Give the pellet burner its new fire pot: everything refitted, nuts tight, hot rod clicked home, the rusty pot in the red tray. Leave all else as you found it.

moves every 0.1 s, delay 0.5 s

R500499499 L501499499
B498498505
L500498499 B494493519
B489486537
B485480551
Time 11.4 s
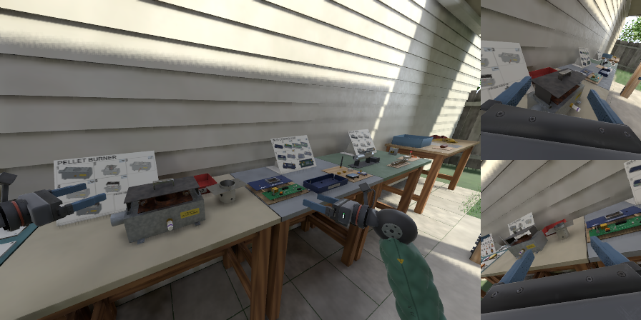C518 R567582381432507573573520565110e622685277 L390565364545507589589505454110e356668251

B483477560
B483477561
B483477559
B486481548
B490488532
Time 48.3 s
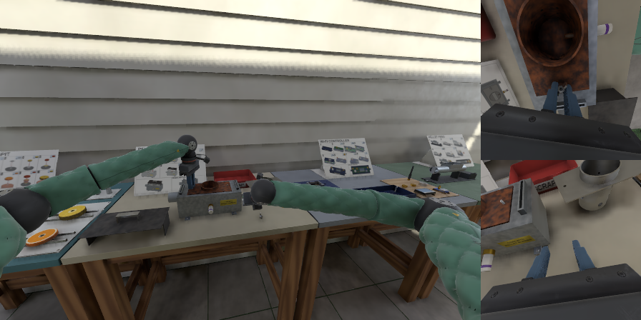C518 R516610416488567573599501516045e645579348 L442598431500600500499500400013e366563331

L499497499501467500500
L499497499
L499496499
L499496499500500500500
hold
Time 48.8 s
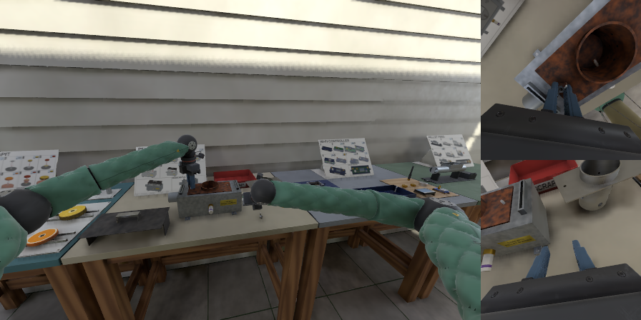C518 R516610416488567573599501516045e645579348 L442598432500600500586500448013e367563332

L500498498
hold
hold
L499492499
L496485499500498500500
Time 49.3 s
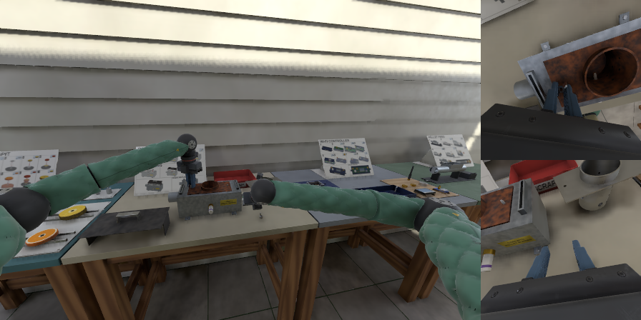C518 R516610416488567573599501516045e645579348 L442597432500600500594500465013e367562331

L484481500500490500500
L469483501500481500500
L456492501500472500500
L449504502500466500500
L449516503500463500500
L452523503500463500500
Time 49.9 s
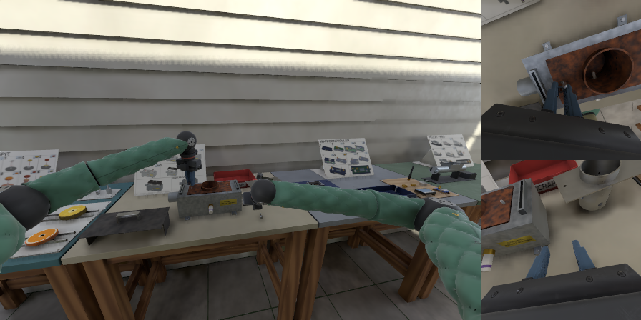C518 R515610416488567573599501516045e645579348 L440592432500600500596500471013e366560331

L454528502500464500500
R499498498 L455530502500466500500
R493496497 L456530502500469500500
R486494496 L457532501500471501500
R473490493 L461533501501476501500
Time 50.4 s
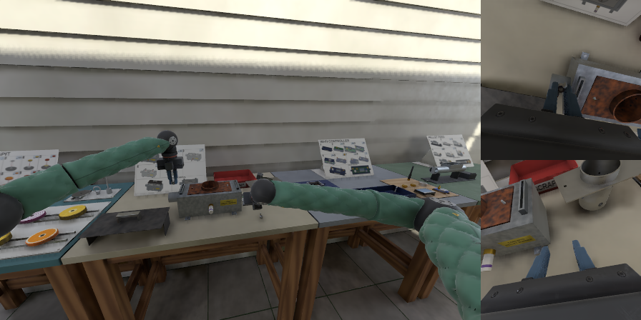C518 R516610416488567573599501516045e645579348 L415597434500600500595500532013e356562323

R461486490501499499500 L469534501501482500500
R452485489e456499529 L481532501500489500500
R449487488501499500500e450496529 L492527500500495500500
R446490486e448499528 L499518499
R447494487501499500500e447502525 L501509498
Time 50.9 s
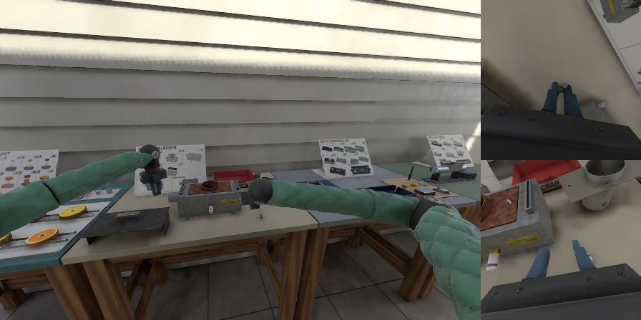C518 R509608415487567573599501516045e640579352 L392615436500600500563500578013e348571316

R453504488e451507520
R461515490e461515514 L502500499500500500527
R475518493e474516508
R487513496e486511504
R496507498e495506502
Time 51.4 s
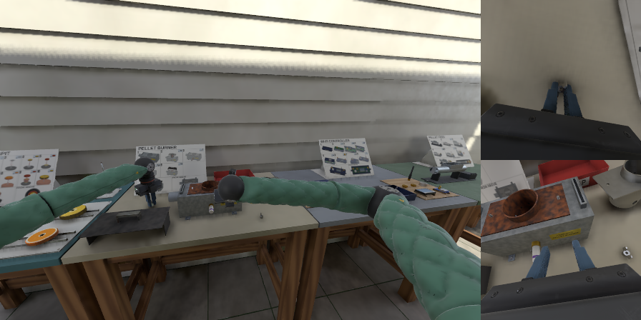C518 R483603409487566574598500518045e615577366 L387628436500600500554500584013e347577314

Re498504500 L501498499e506501507
hold
R501498499
hold
hold
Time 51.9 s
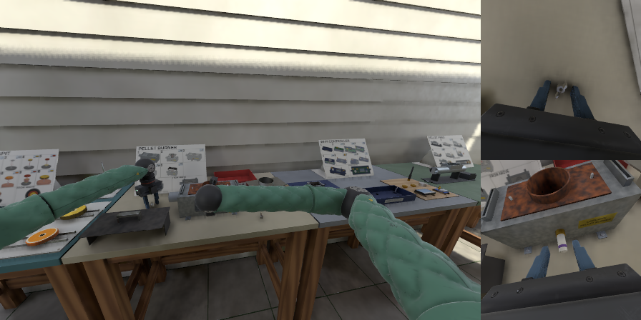C518 R470610406487566574598500518045e603581371 L387628436500600500554500584040e348576315

hold
hold
hold
R502498499 L502498499
R503498499 L504497500
R503499499
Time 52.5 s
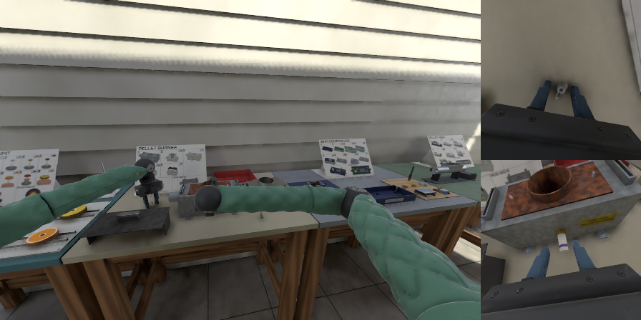C518 R470610406487566574598500518045e603581371 L387628436500600500554500584040e347576315

R502499499
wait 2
R500503503
R500509507
R499515511
R498516513501499501500
